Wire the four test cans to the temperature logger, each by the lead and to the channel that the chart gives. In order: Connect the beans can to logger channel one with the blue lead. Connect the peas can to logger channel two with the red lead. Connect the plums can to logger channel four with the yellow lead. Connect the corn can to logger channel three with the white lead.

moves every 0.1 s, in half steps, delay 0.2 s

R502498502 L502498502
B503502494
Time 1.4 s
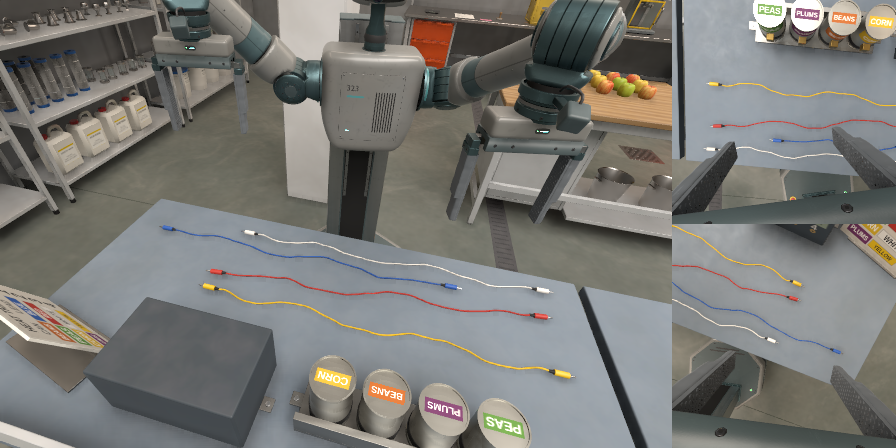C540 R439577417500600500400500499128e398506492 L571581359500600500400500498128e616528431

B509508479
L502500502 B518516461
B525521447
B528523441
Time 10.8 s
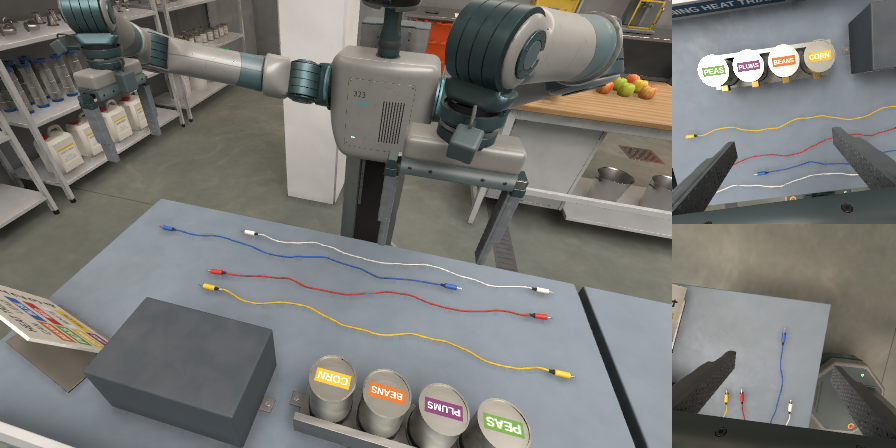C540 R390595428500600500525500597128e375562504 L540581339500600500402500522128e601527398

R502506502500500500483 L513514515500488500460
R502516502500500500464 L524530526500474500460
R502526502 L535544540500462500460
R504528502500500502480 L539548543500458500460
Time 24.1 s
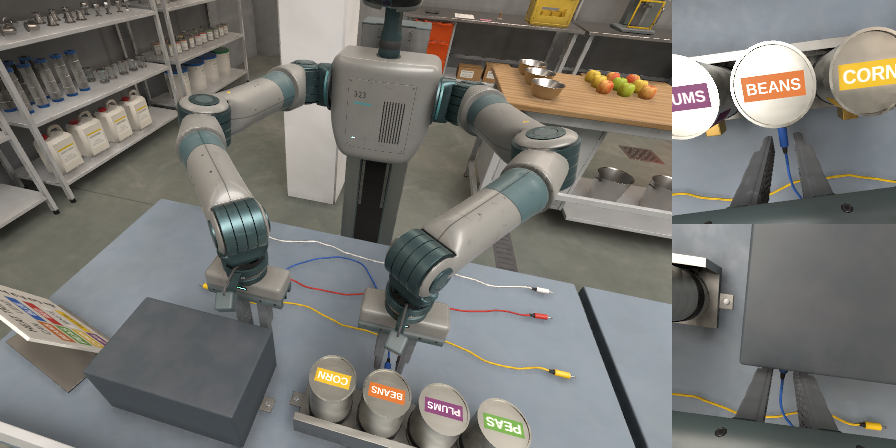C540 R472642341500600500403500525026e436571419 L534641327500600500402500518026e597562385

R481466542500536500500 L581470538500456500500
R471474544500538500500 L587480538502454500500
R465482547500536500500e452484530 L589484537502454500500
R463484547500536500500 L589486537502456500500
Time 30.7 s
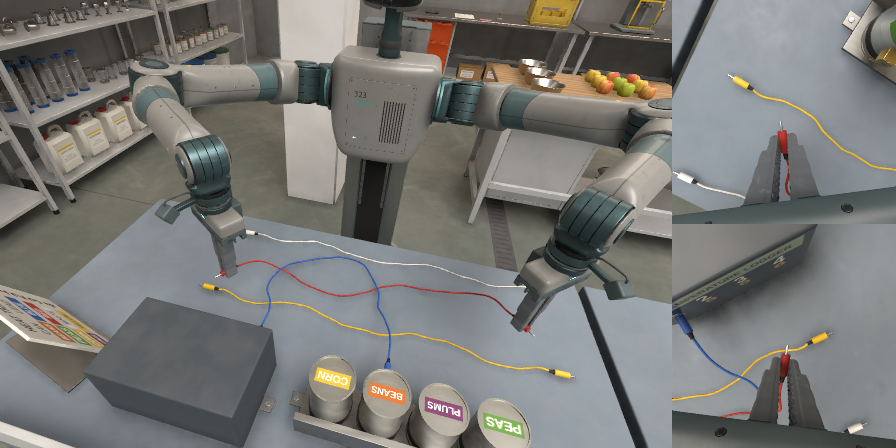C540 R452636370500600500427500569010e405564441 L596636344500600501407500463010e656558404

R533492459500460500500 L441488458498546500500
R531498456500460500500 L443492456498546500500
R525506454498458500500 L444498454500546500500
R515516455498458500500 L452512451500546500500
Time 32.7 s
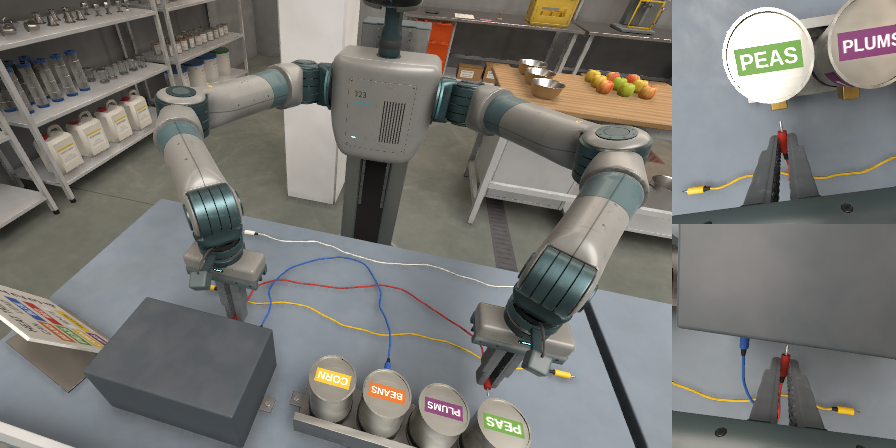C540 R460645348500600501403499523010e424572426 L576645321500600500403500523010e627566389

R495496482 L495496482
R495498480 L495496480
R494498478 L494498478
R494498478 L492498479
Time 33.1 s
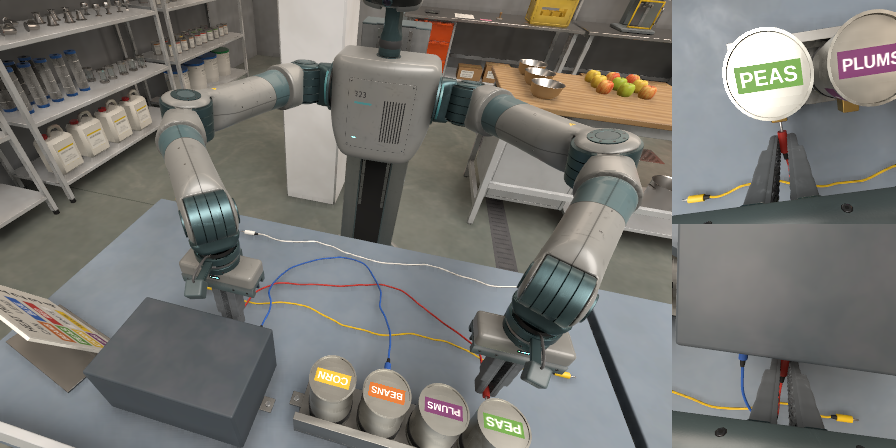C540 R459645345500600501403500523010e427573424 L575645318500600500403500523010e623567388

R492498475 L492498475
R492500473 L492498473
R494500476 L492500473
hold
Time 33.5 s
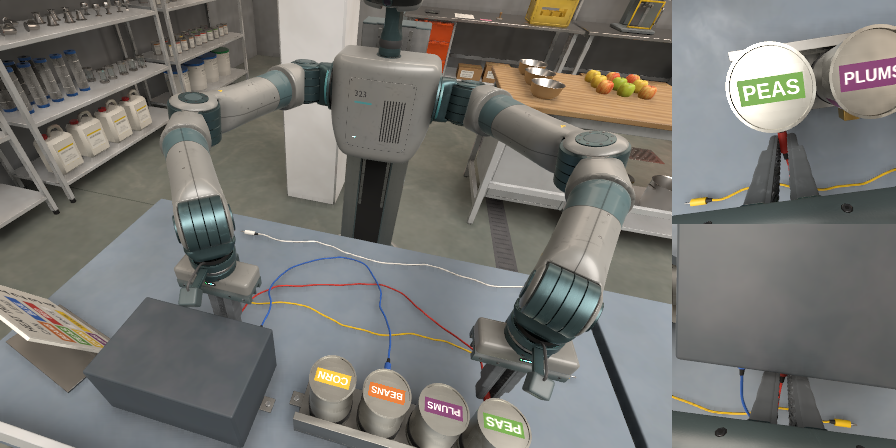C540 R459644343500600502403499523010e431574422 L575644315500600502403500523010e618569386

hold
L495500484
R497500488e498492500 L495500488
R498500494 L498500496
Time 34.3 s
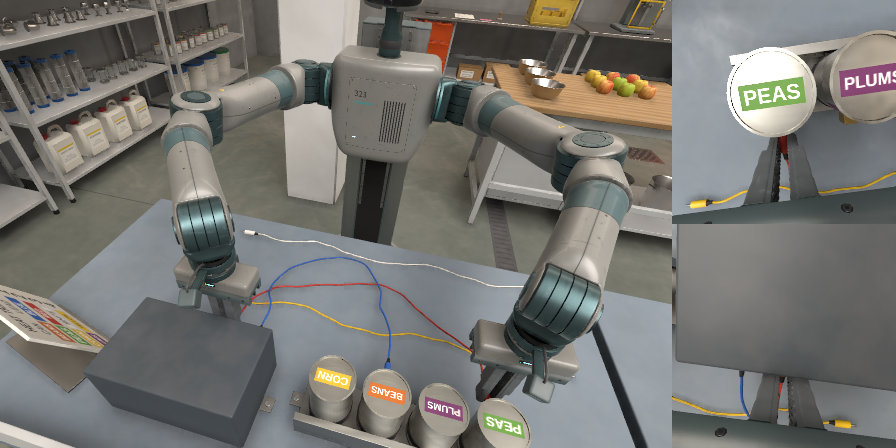C540 R459644343499600501403499523010e430573422 L575645315500600501403500523010e619568386

hold
hold
hold
R500498506500500500516 L500498506500500500516
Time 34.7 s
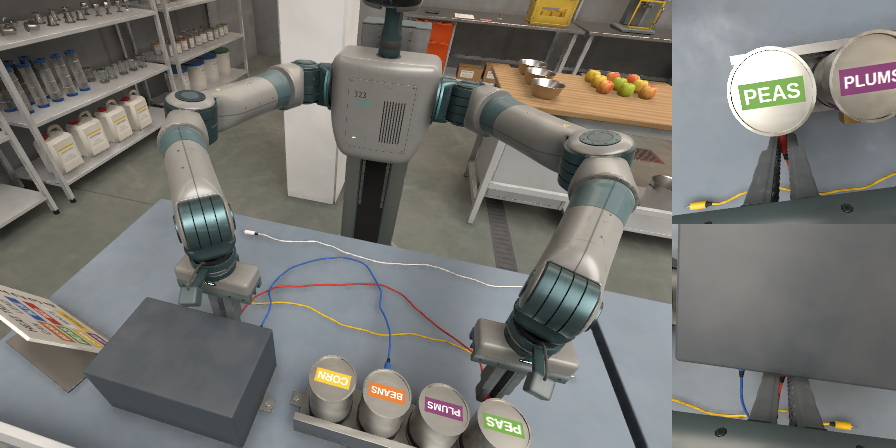C540 R459645343499600500403499523010e428572423 L575645315500600500403500523010e621567387

hold
hold
hold
R500488506500504500500 L500488506500496500500
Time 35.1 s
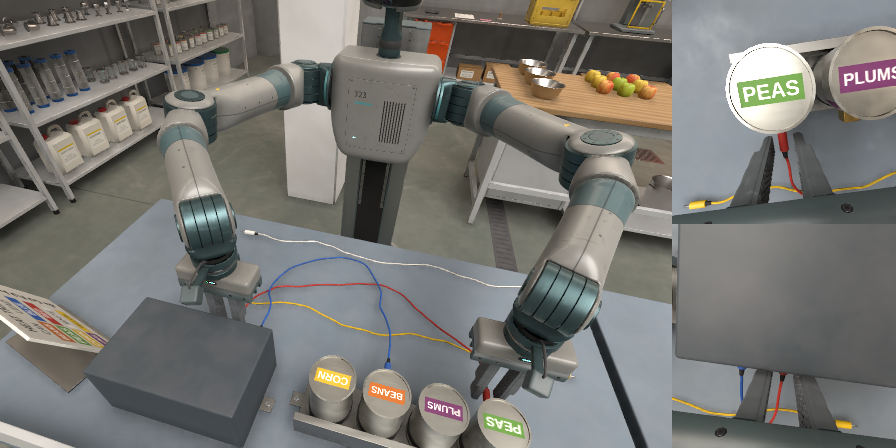C540 R459644343499600500403499523026e428572423 L575645316500600500403500523026e621567387

R503470512500510500500 L503468514500492500500
R501456520500520500500 L510452521500482500500
R498452528500532500500 L520446527500470500500
R490458533500542500500 L532454526500460500500
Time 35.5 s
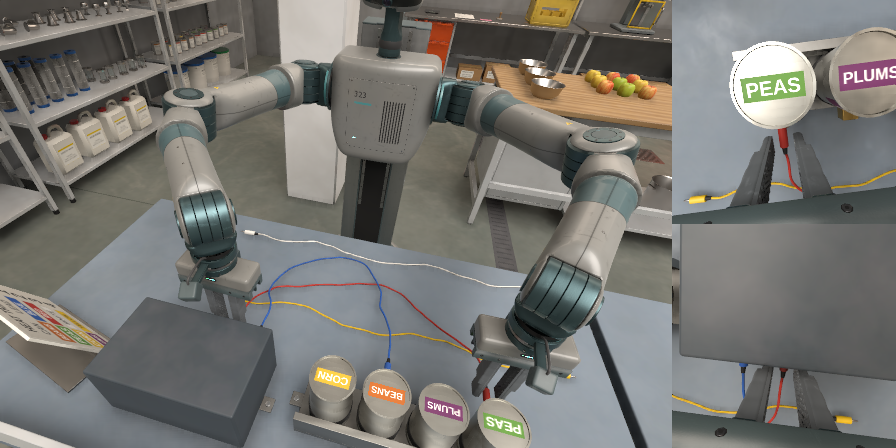C540 R459640345499600500405499530026e427570424 L576640318500600500401500516026e623564388

R484466533500546498500 L546466521500456500500
R477476536500546498500e469486520 L553476518500456500500
R473482536500546500500e468482526 L557482516500456500500
R469486538500546500500 L557486518500456500500
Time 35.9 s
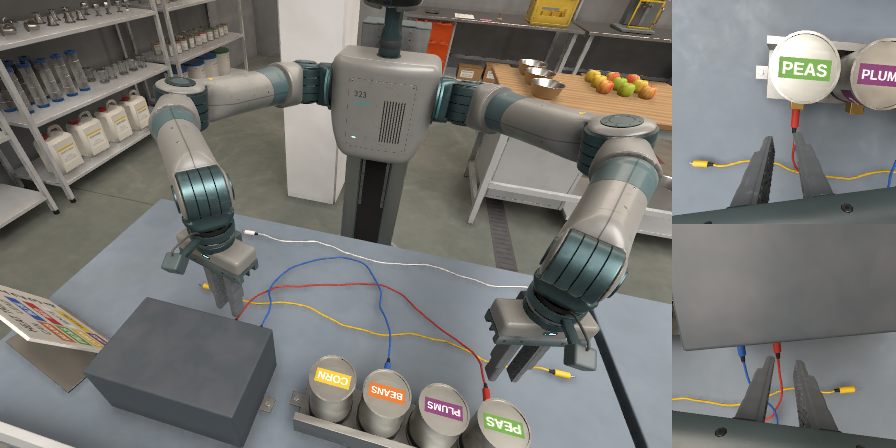C540 R456635350500600500416500554026e421567428 L583634321500600499400500490026e631560391

R469490540500546500500 L559492518502454500500
R467494541500546498500 L561496517500454500500e537494515
R467500541500546500500 L559500518500456500500
R469504538500546500500 L559502518500456500500
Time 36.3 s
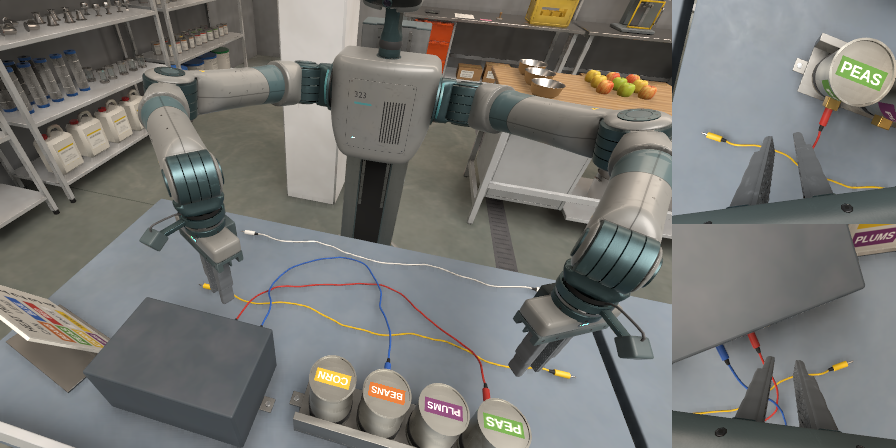C540 R451633357500600500434500576026e414564434 L594633324500600500407500464026e639559395

R469506538500546500500 L559504518500456500500
R469508538500548500500 L559508516500454500500
R469508540500548498500 L559510516500456500500
R469510540500546498500 L557510516500456500500
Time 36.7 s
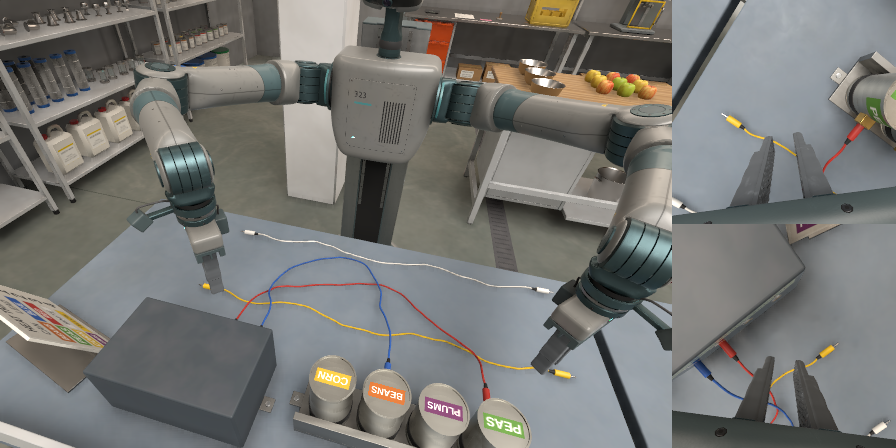C540 R446634362500600500455500589026e407564439 L603634326500600500418500443026e648558399

R469510538500546498500e472500528 L557510518500456500500
R471512538502546500500 L557510518500454500500
R471512536500546500500 L559512518500454500500
R471514538500546500500 L557512516500456500500
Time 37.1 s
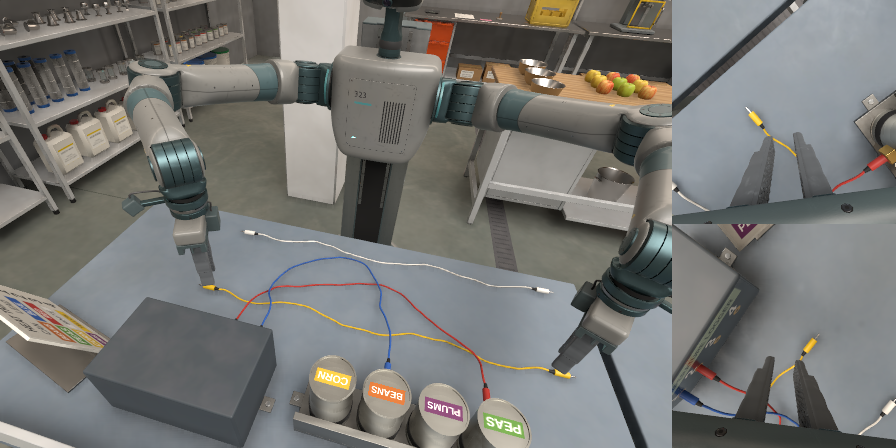C540 R440636369500600499482501598026e401564445 L613636329500600500436500423026e655559403

R469514536500546500500 L557514516500456500500e527506518
R471514536500544500500 L551512514500458500500e521502514
R474514532500538500500 L547512515500462500500
R482510523500530500500 L535510511500472500500
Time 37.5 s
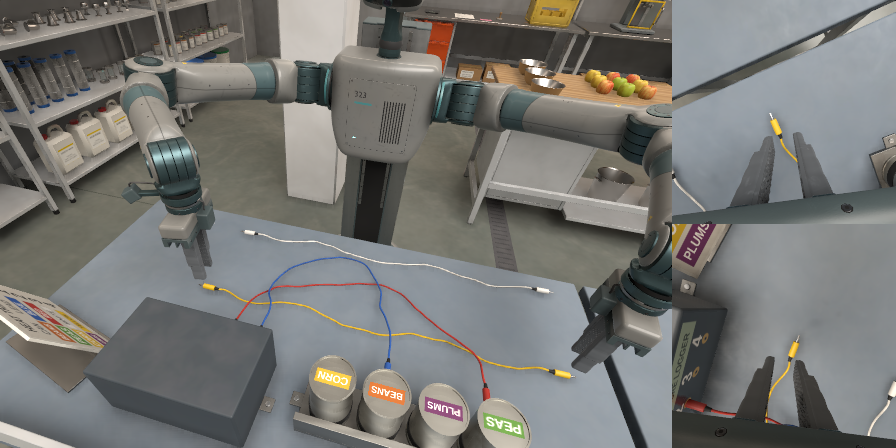C540 R435639375500600500510500600026e396565451 L623639331500600500459500409026e661560407

hold
hold
L500498502
hold
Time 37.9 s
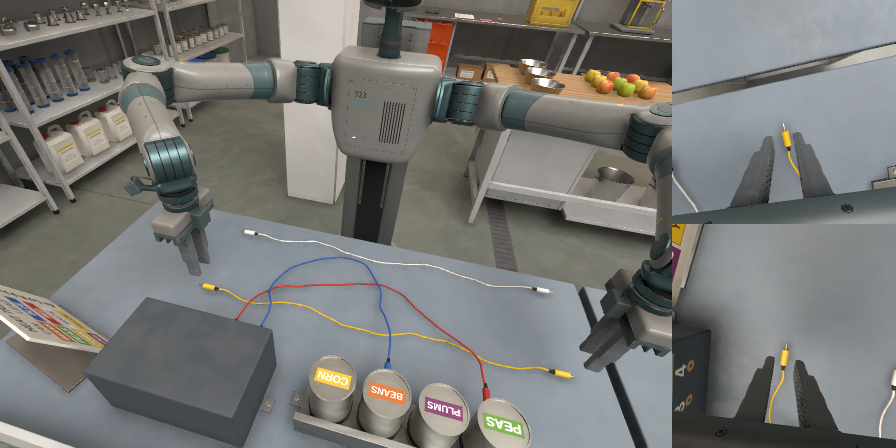C540 R433641377500600500523500597026e394566454 L627641332500600500471500404026e664561409

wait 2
R506514504 L488514505500496500500
R512532503 L477532508500494500500
R514554503 L471554508500492498500
R514564501 L472562506500492498500
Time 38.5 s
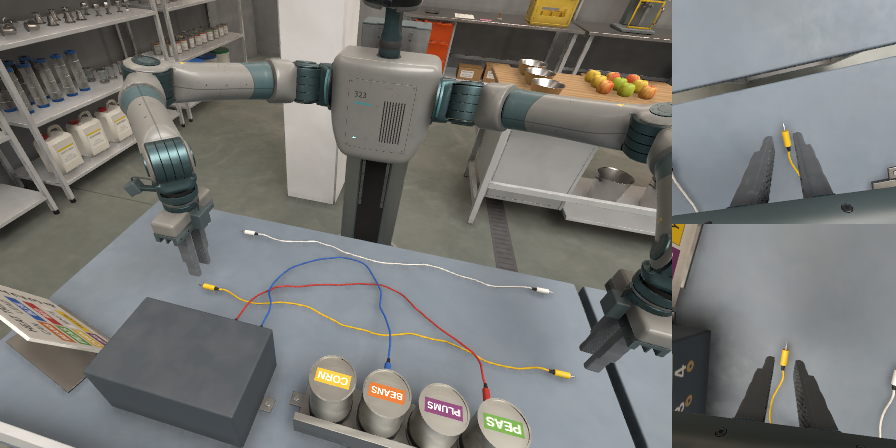C540 R434643378500600500523500597026e394567453 L626643333500600500472500404026e663562409

R508564501e507530485 L480562505
R504558502e505524490 L490556505
R502544502 L496544504
R500532502 L500532504
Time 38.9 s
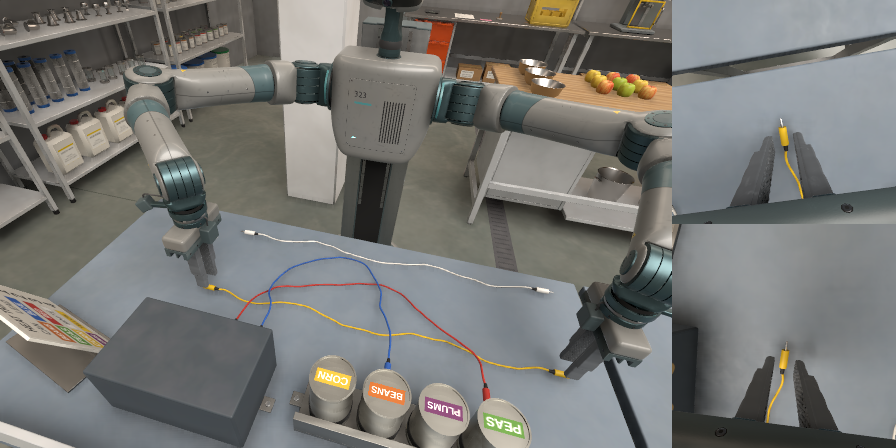C540 R435653377500600500523500597026e395572452 L622652333501600500476500403026e661566406

R500516502
L500506502
hold
R500498502500500498474 L500498502500500500474
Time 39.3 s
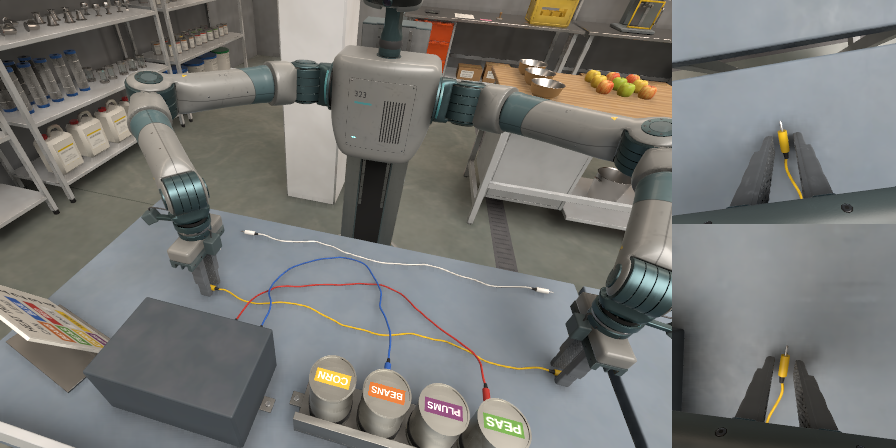C540 R436658377500600500523500597026e395574451 L622658333501600500476500403026e661568406

hold
hold
hold
hold
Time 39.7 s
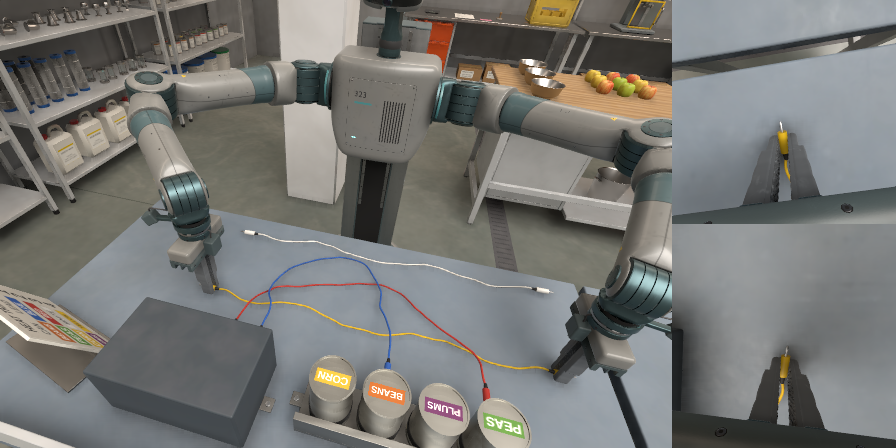C540 R436658377500600500523500597010e395574451 L622658333501600500476500403010e661568406

hold
R500482502500490500500 L498472502500508500500
R500468502500482500500 L496448502500518500500
R500456502500468500500 L490426503500530500500
R498458502500460500500 L480422503500538500500
R498462500500454500500 L462426505500544500500e479468492
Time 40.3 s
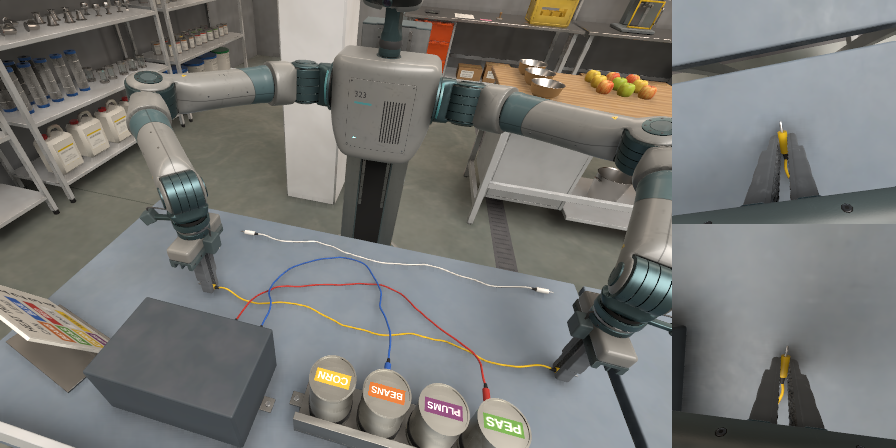C540 R436655377500600500516500599010e395572452 L622653333501600500470500405010e662565407

R498464498500454500500 L446438504500548500500e469472482
R500464496500454500500 L432454505500548500500e462476479
R500462496500454500500 L424468506502548500500
R500462494500452502500 L418478506500546500500
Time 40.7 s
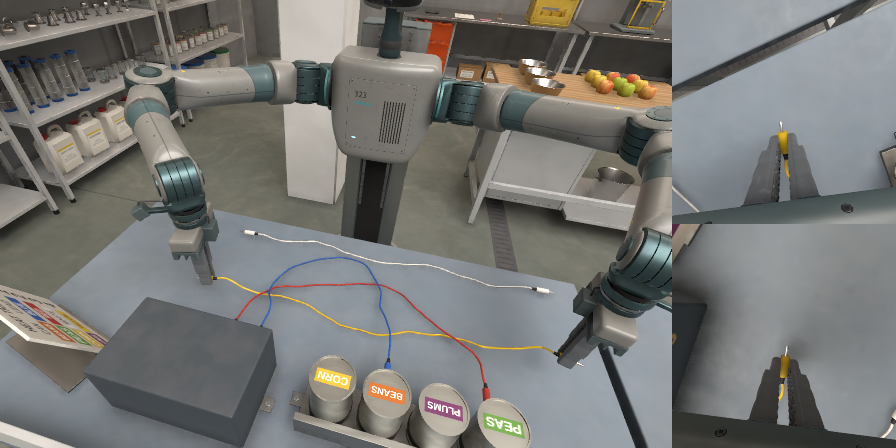C540 R436648377501600500486500599010e395570452 L614641334501600500443500418010e658560405

R501464490500452500500e511484489 L416484506500548500500
R501466488500452500500 L416488506500548502500
R501468484498454500500 L416488506500548502500
R501468482498454500500 L416486506500546502500
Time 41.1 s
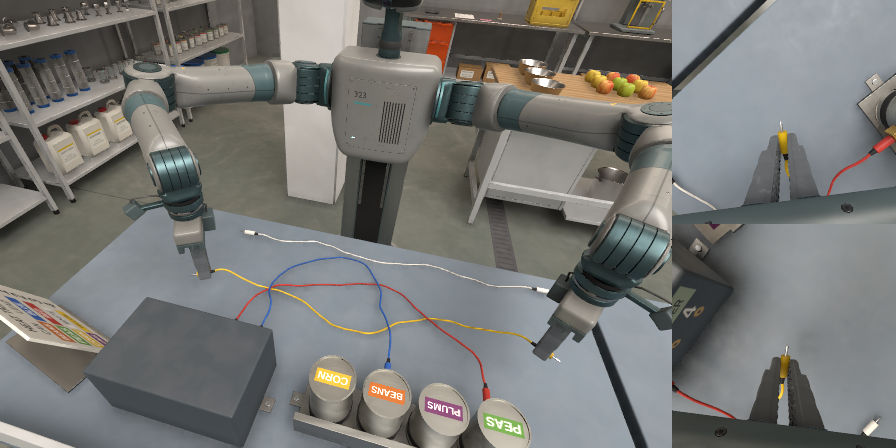C540 R436643375500600500462500592010e396567451 L601638334501600500424500435010e651558401

R500472478498452500500 L416486506500546500500
R500476476500452500500 L416486506500546500500e440492472
R500482472500452502500 L416488506500548500500e438492473
R498486468500454502500 L416488506500548502500
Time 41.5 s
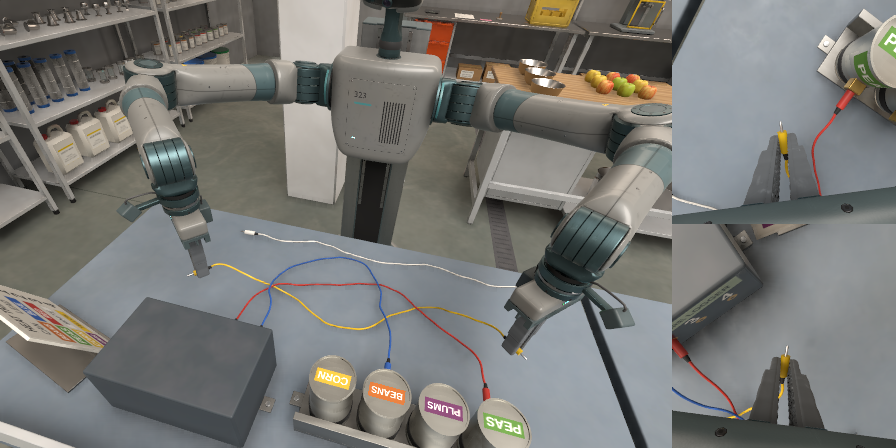C540 R436637371501600500434501575010e398566449 L585636335500600500408500462010e643557397

R498490468498454500500 L416488506500548502500
R496498468498452500500 L416490506500546502500
R494506470498452500500 L418494502498546500500
R492514473500452502500 L425508492498546500500
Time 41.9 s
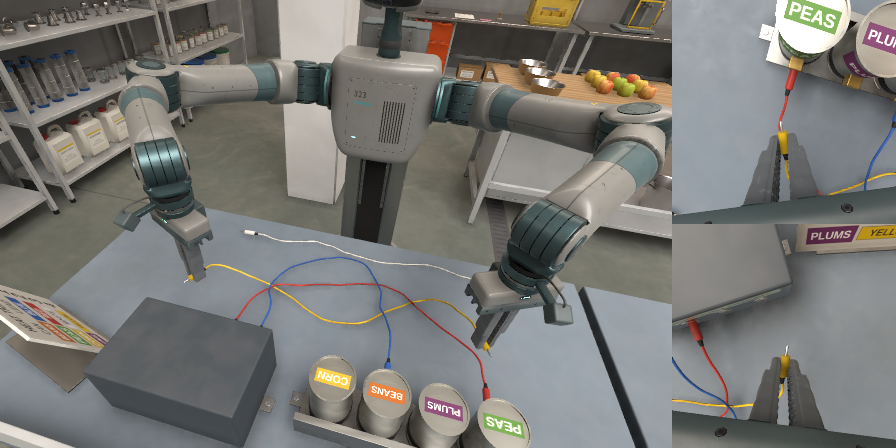C540 R435636365501600500416501554010e402566445 L570634335500600500401500490010e633557393

R490520475500454500500e522514474 L436526481498546500500
R490528475500464500500 L458542471500538500500
R488532477498474500500 L478546468500526500500
R493524484 L492534477
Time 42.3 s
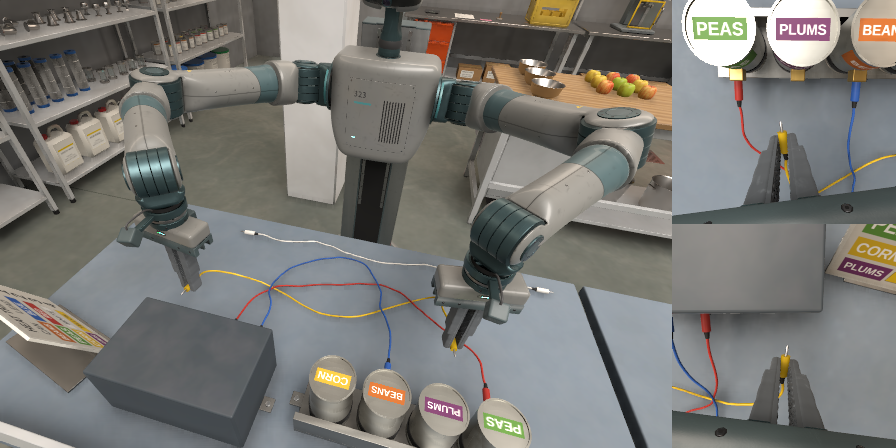C540 R434638361501600500405500531010e405568441 L559637333500600500401500514010e622560389

hold
R500500500 L500502500498502500500
L502496504
R500498502500500500500
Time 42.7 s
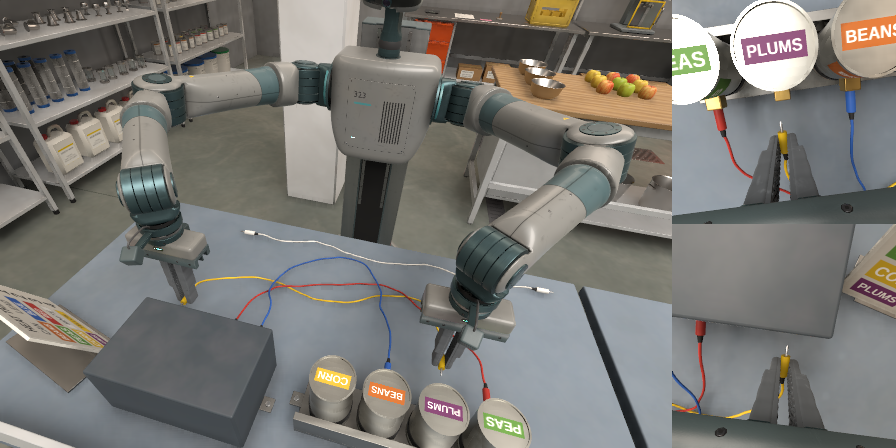C540 R433642358500600500403500523010e406570440 L558642329500600500403500522010e619563387

hold
R502500500 L500500500
R506506494 L491506493
R507512483502500500500 L485514485
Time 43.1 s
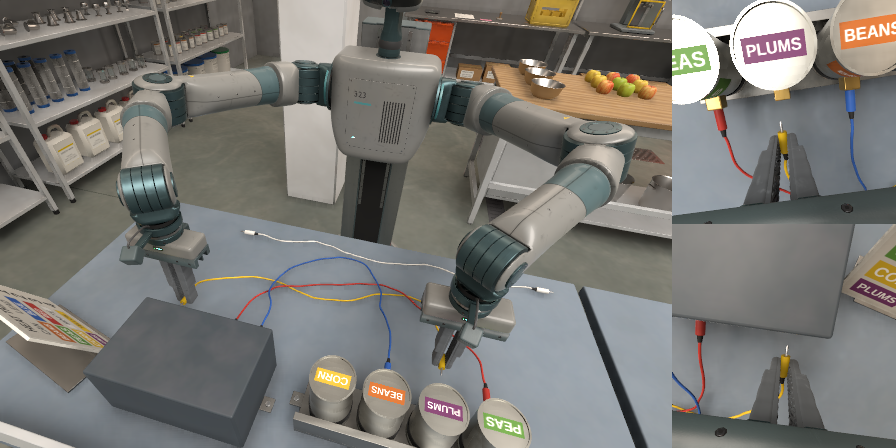C540 R432642358500600500403500523010e406570440 L558642329500600500403500523010e619563387

R506512477 L482514479
R502508478 L488510479
R501502480 L493502482
R499498482 L497498484
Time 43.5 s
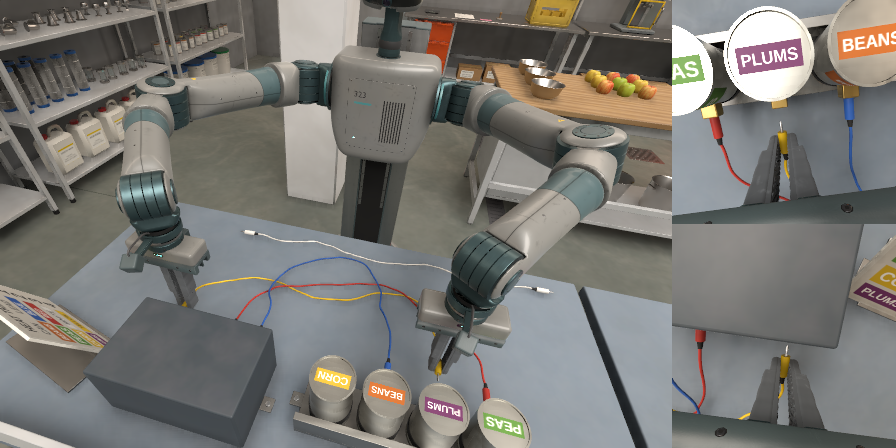C540 R433645354501600501403500523010e409572436 L555645325500600500403500523010e615565386

R497496482 L497498482
R495498480 L495498480
R494498478 L494498478
R494498476498498502500 L494498476
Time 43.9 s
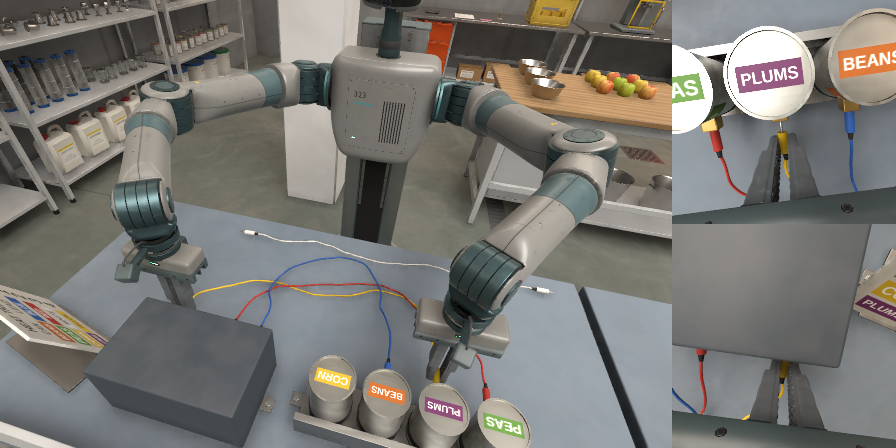C540 R433645351501600501403500523010e412573434 L554645323500600500403500523010e611567385

R494500474 L494500472
R494500472 L494500470
R494500472 L494500472
hold
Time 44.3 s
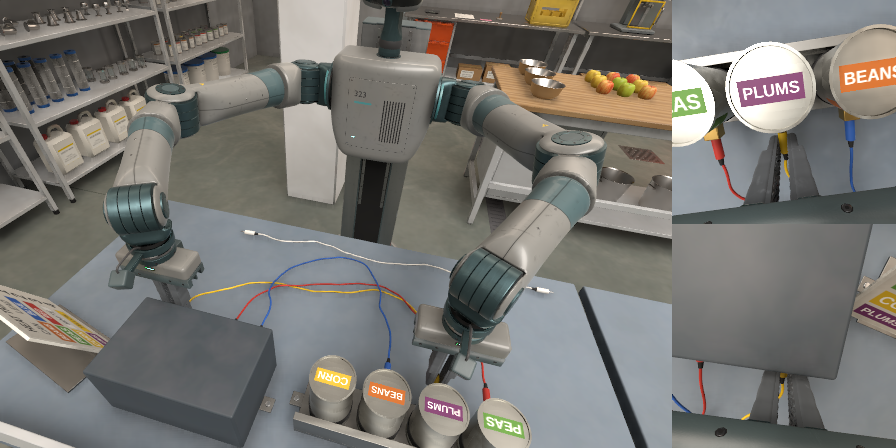C540 R432644349500600502403500522010e417574431 L554645320501600502403500523010e606568385

L495500480494500502500
hold
R497500486 L497500486
R500500494 L500500494
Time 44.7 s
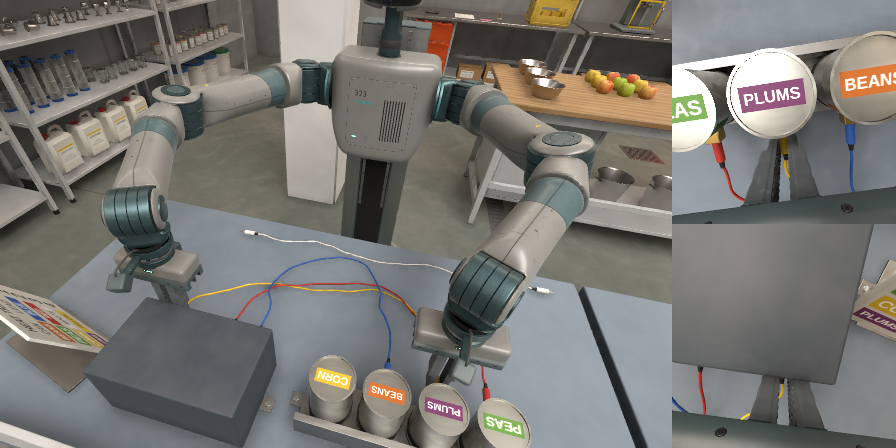C540 R432644349500600503403500522010e418574430 L554645320501600502403500523010e604569385

R500500500 L500500500e520488503
R502500506 L502500506e520486503
hold
hold
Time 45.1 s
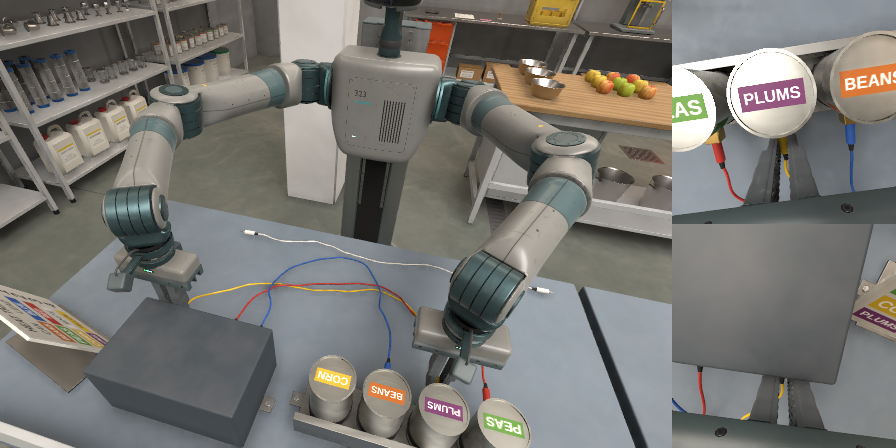C540 R432645349500600501403500522010e415573431 L554645320500600501403500523010e607567385

hold
R502498504500500500516 L500498504500500500516
hold
R500498504
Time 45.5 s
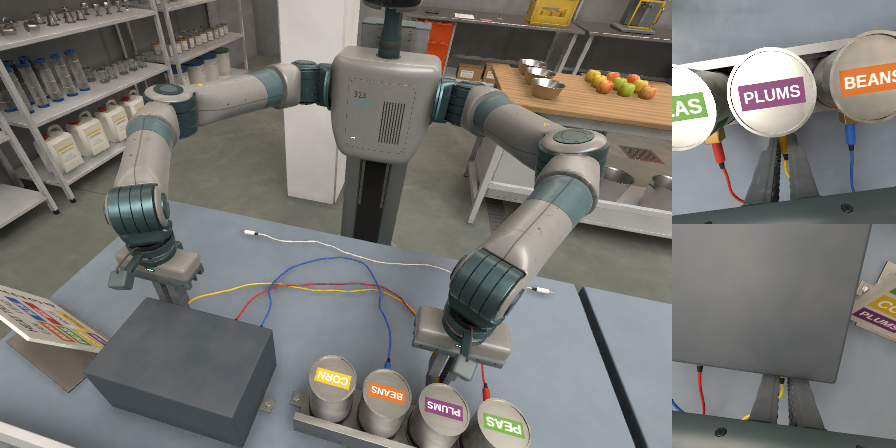C540 R432645349500600500403500523013e414573432 L554645320500600500403500523010e609566385

hold
R500492504 L502492504
R503474512500506500500e500486502 L507472514500494500500
R506454526500514500500e489472513 L514450527500486500500
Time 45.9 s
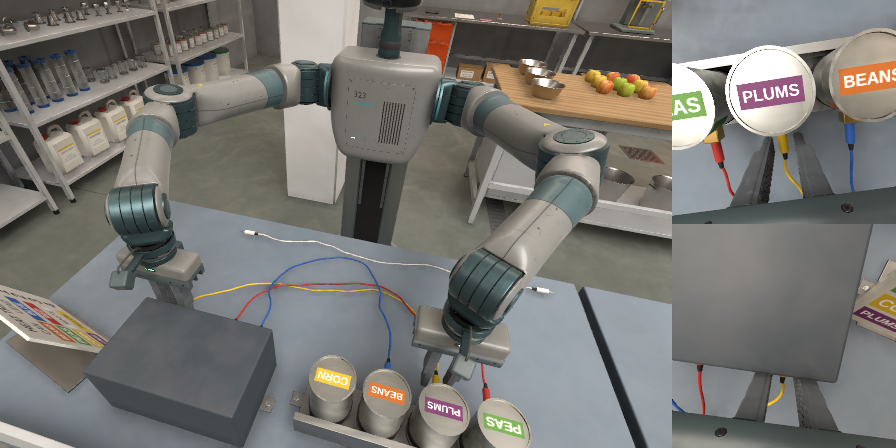C540 R432645349500600501403500523026e414573432 L554645320500600500403500523026e609566385

R509444543500528500500e474468528 L537442545500474500500
R515448561500538500500e465468537 L561448560500462500500
R515462573500544500500 L583464566500456500500
R518474579500546498500 L593474569500452502500
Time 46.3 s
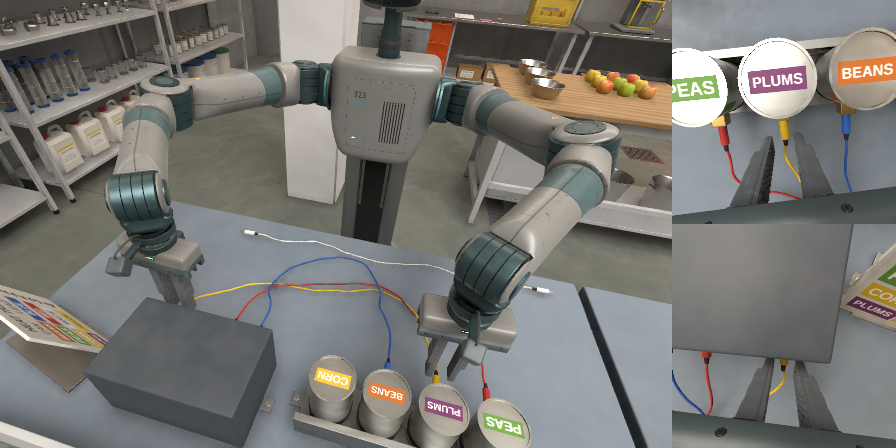C540 R433638353500600500405500532026e409568437 L557637325500600500401500513026e618559388

R516484581500546498500 L598484571500452502500
R516488583500548498500 L598486571502452500500
R516492585502548500500 L598492571502452500500
R516496585502548500500e467490543 L598496571502452500500
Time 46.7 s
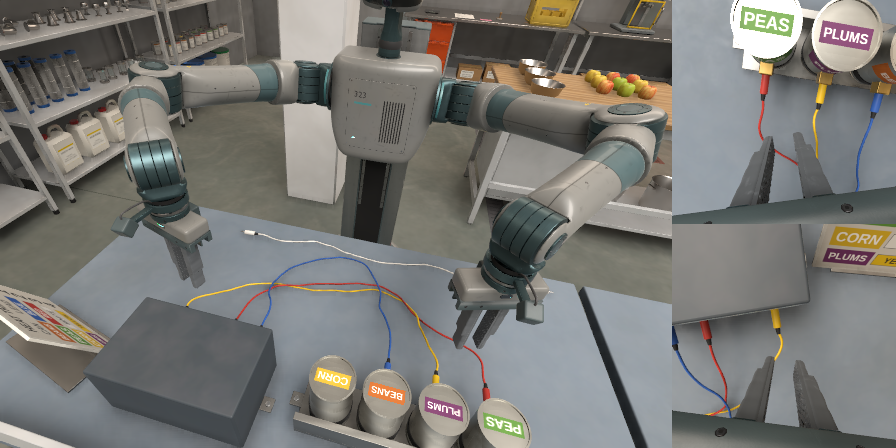C540 R436634367500600499418500557026e400565447 L573633337499600499401499485026e639555395

R516500585502546500500 L598502571502452500500
R518502585500546498500 L596506571502452500500e591502557
R516506585502546498500 L596508571502452500500e587506560
R516508583502546498500 L596508571502452500500e585510564
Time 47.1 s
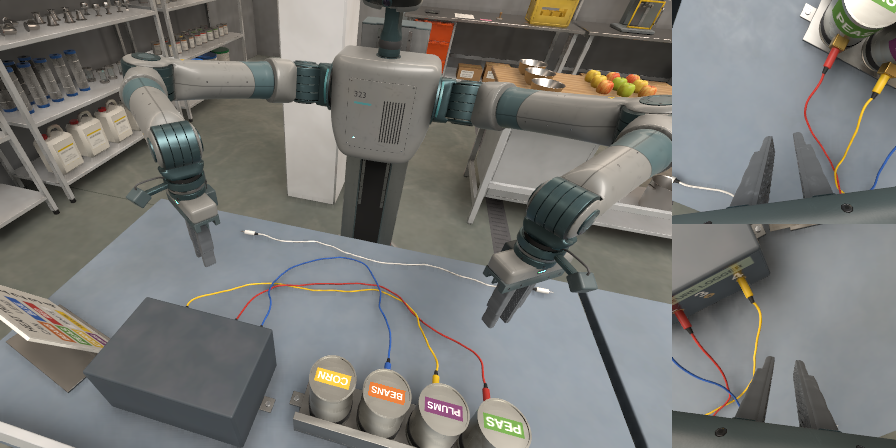C540 R438633381499600500437500578026e393563456 L589633349500600499410499457026e657555406

R516510583502546498500 L596508571502452500500
R516510583500548500500 L597510569502452500500
R516510583500548500500 L597510569500452498500
R514510583500548500500 L595510569500452498500
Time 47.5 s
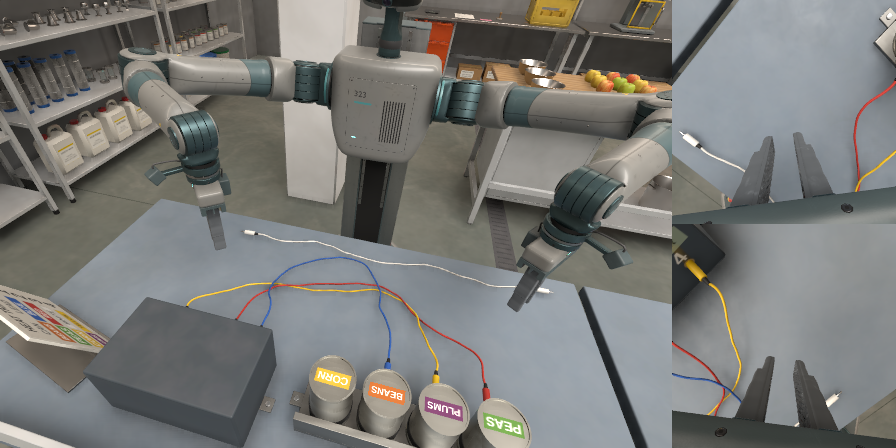C540 R441635395500600500461500592026e388563464 L606635361499600500426499433026e672558418

R514512583502546498500 L596510571500454498500
R514512583502546498500e481504540 L594512571502454500500
R516514583502546498500e483498539 L593514569502454500500
R516514581500546500500e485500537 L589516566502454500500
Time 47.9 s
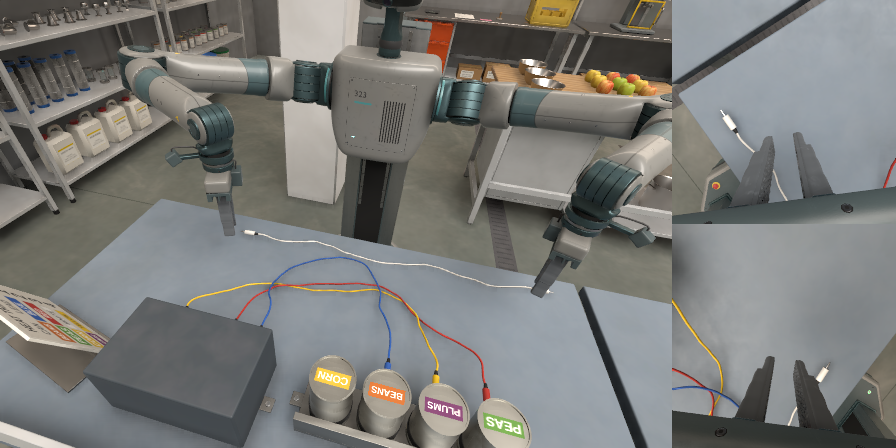C540 R444637409500600499489501599026e384565472 L623637373500600499448499415026e686565434

R514516575500542500500 L578514556500460500500
R511514563502536500500 L562512548500468498500
R505508542502522500500 L536506529500480498500
L517502515
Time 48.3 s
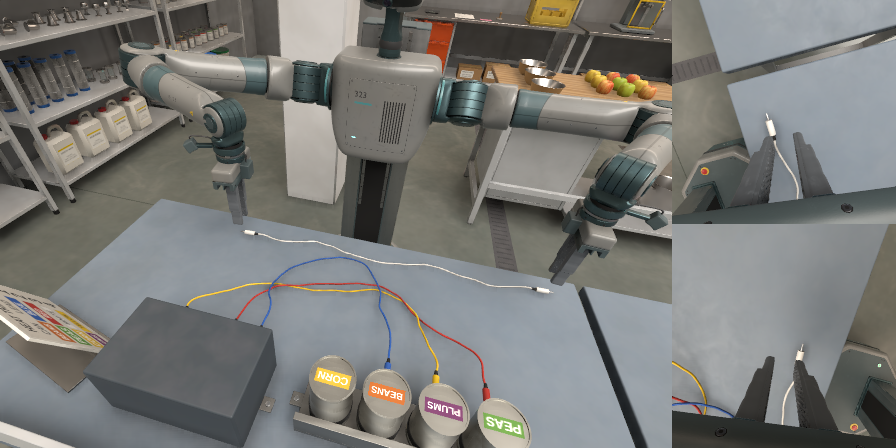C540 R446640423500600499515501599026e381565478 L638640384499600499472499404026e695574449

R500500506 L504500504502498500500
L500498502
hold
R500502502 L498500502
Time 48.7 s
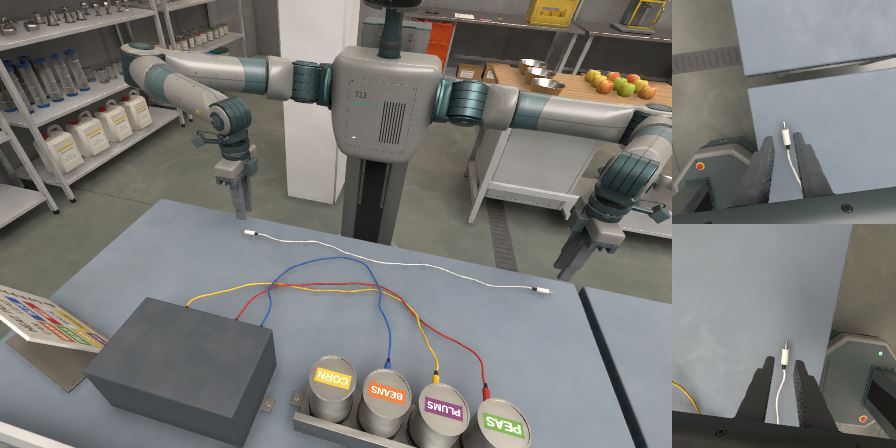C540 R447641426500600500522500597026e380565479 L641640386500600500478500402026e696575451

R504516502500498500500 L488514503
R510534501500494498500 L478534504
R512554503500492498500 L474552506e491494481
R512564503500492498500 L476564506
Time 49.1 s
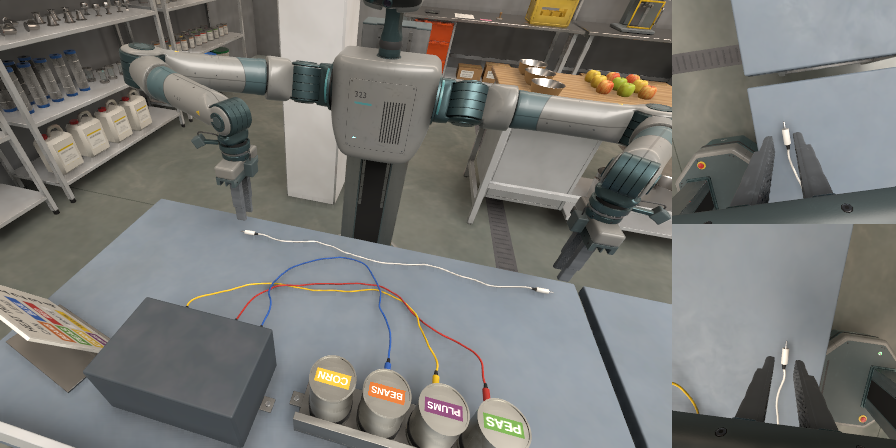C540 R447643426500600500521500598026e381566478 L639643386500600500478500403026e696575450

R508564503500494500500 L484562503
R504556502 L492556503
R500544502 L498544502
R500530502 L498530502
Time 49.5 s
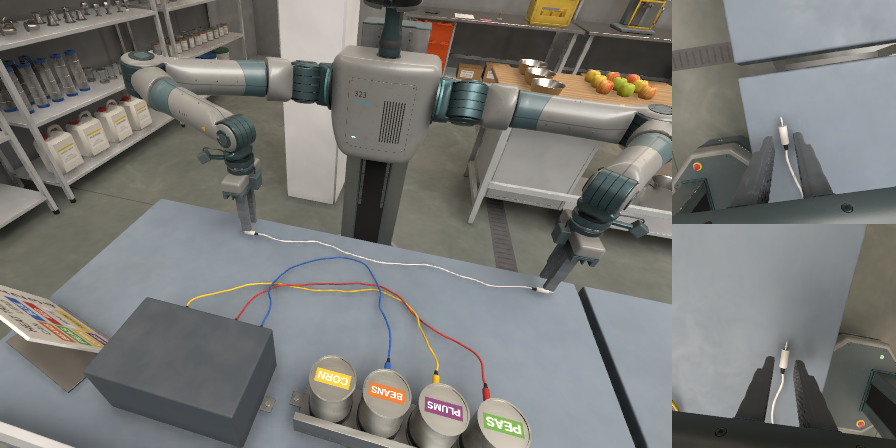C540 R449654427500600500517500599026e381572475 L636654387500600501478501403026e695575447

R500516502 L498516502
hold
hold
R500500502500500500474 L500498502500500500474
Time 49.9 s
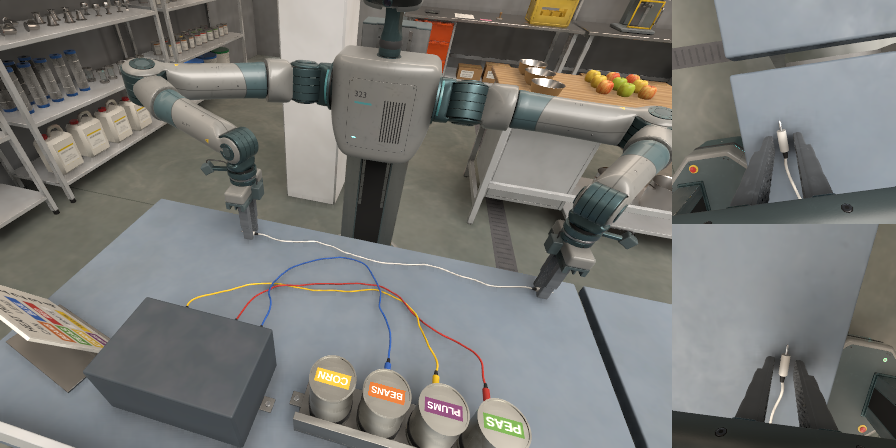C540 R449658427500600500517500599026e381574475 L636658387500600500478500403026e694576447

hold
hold
hold
R498498502
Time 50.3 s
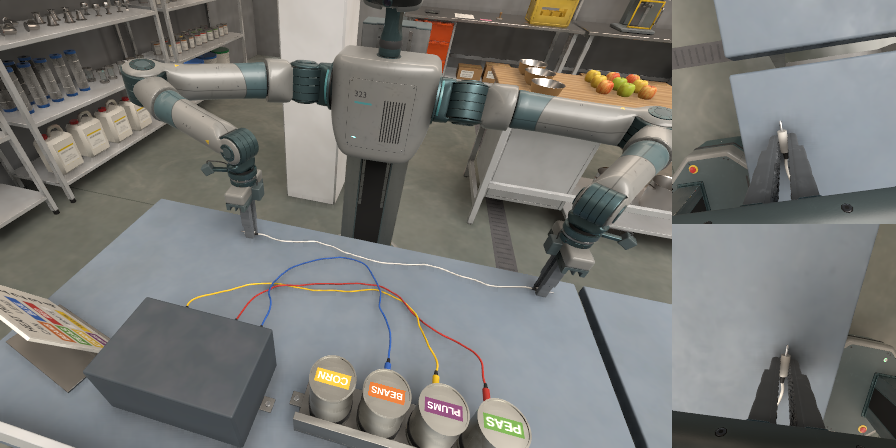C540 R449658427500600500517500599010e381574475 L636658387500600500478500403010e694576447

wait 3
R500478502498494500500 L500472502500504500500
R500458500498488500500 L496444500500510500500
R500438496500478500500e502466502 L482416497500522500500
R499432488500468500500e504464498 L461408491500530500500
